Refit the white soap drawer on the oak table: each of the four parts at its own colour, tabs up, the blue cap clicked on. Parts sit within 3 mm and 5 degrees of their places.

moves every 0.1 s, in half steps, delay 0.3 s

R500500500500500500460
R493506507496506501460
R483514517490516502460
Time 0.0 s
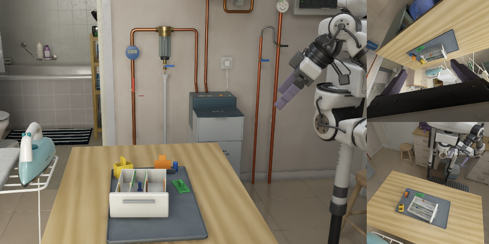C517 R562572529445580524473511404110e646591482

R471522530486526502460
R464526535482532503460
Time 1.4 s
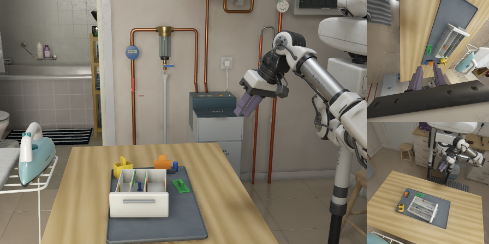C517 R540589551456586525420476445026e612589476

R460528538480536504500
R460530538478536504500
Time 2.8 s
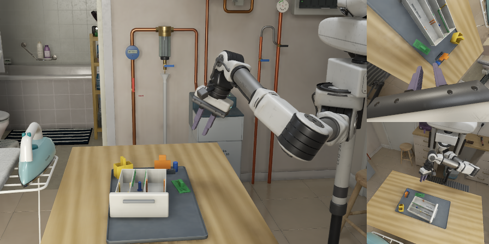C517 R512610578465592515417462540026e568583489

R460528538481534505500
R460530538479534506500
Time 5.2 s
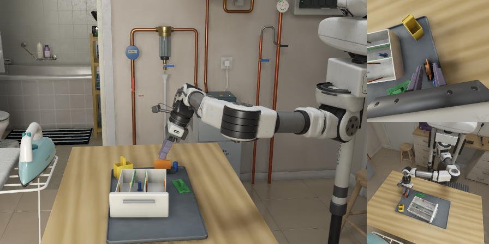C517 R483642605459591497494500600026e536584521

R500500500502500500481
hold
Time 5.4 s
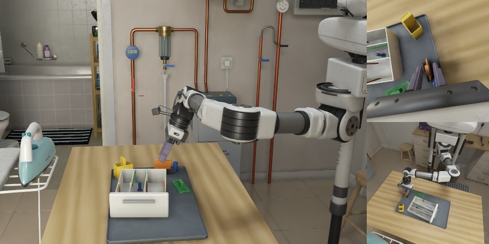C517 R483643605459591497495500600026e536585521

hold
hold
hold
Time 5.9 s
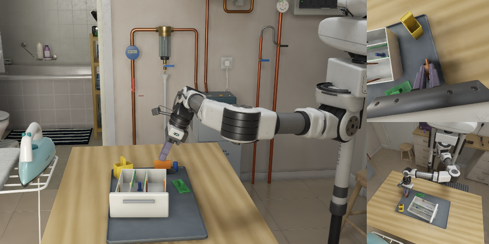C517 R483643605459591498495499600009e537585521

R500484500
R500466498
R500440490500500498500
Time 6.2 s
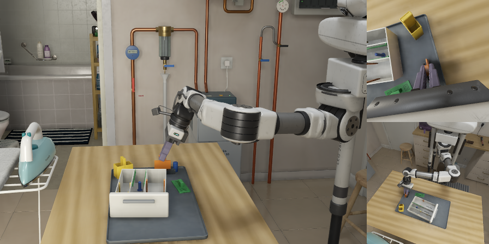C517 R483643605459591498495499600008e537585521

R498424476499502496500
R497428448499502494500
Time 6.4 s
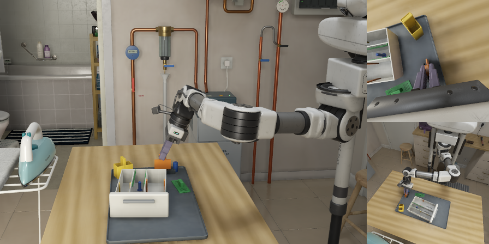C517 R483641605460591498495499600008e537585521

R494446422499504494500
R491468404501504494500e548502437
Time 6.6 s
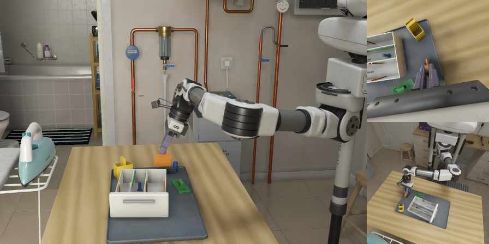C517 R483635604460592498495500600008e537582520

R490484398501502494500e550512436
R489496394499502494500
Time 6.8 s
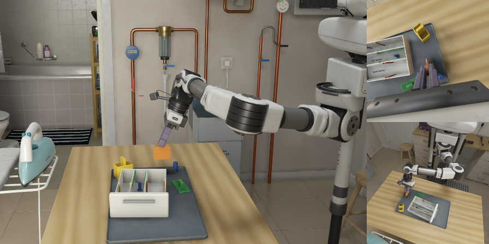C517 R483628598462593498496500600008e540578518

R490500396499502494500
R492504400499502494500
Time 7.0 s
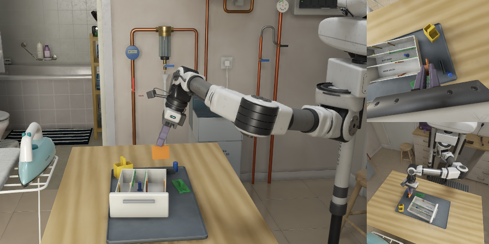C517 R482625588464593499497500600008e545577511

R492510410499502494500
R494514434
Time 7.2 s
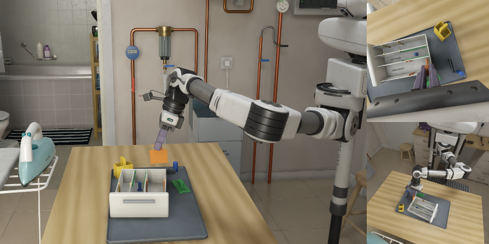C517 R481624580466594499498500600008e550579505

R497518460500502498500
R499512484
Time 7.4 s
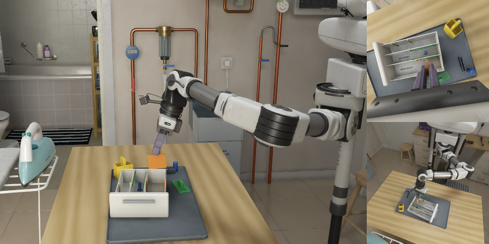C517 R480625568468595499499500600008e555580500

R499506494
hold
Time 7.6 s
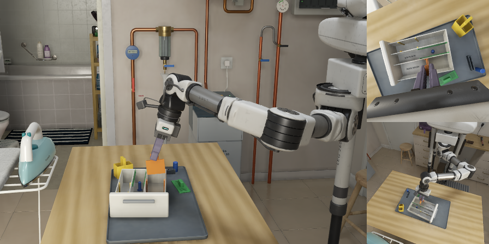C517 R479627562469595499499500600008e558581497

hold
hold
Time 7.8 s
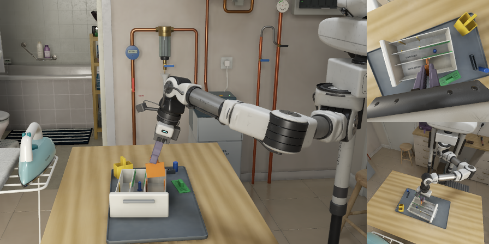C517 R479628560469595500500500600008e559582496

R498504502500498500500
R498510502502498500500
R498512502
R498510500
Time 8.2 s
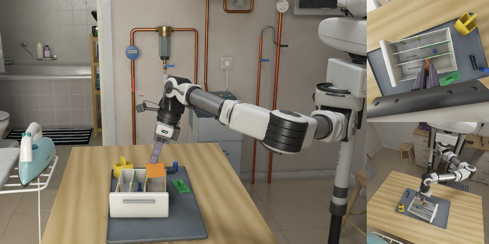C517 R479628560469595500500500600008e559582496

R498508500
R498510500499500504500
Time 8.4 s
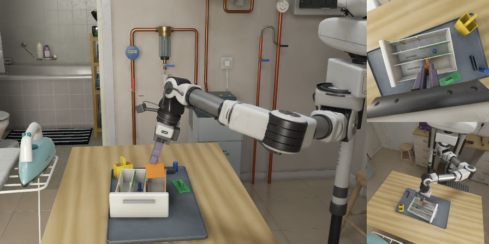C517 R479629561469595500499500600008e559583496

R504514499499500514500
R510518500498500523500
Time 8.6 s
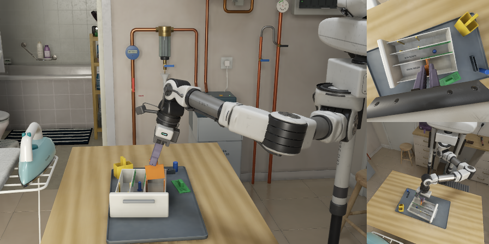C517 R478630561469595500499499600008e559583496

R508514501499500516500
R504506501
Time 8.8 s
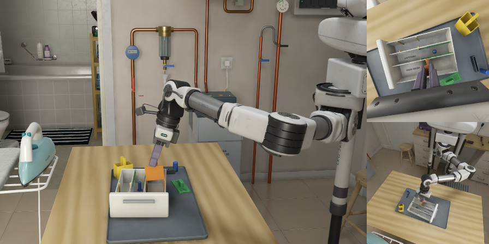C517 R478631561469595500499500600008e559584495

hold
hold
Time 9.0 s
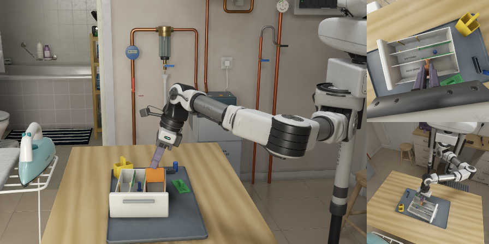C517 R479632561461592499499500600008e562585493

R500522500
R500542498
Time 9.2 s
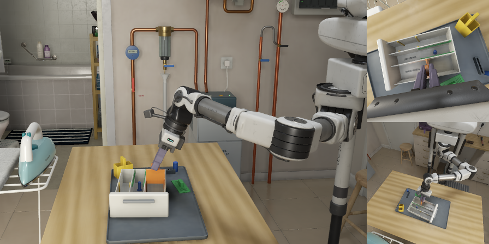C517 R480633561459591499499501600008e563586493

R500548498
R500536498502500500500e500526498
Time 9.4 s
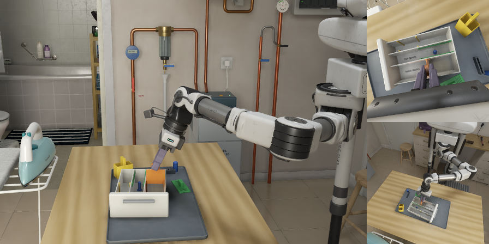C517 R480633561459591499499500600008e563586492

R500520500
hold
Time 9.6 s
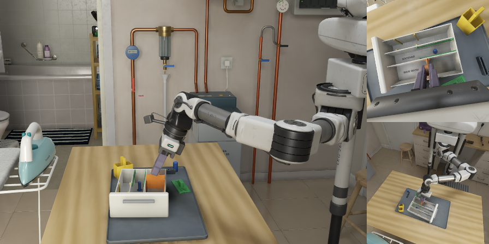C517 R480638561459591499499500600008e563587492

R502502500
hold
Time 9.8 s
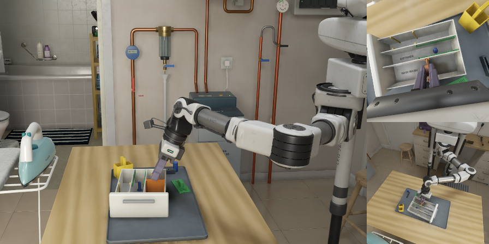C517 R480642561459591500499500600008e563590492

hold
R500502500500500498513
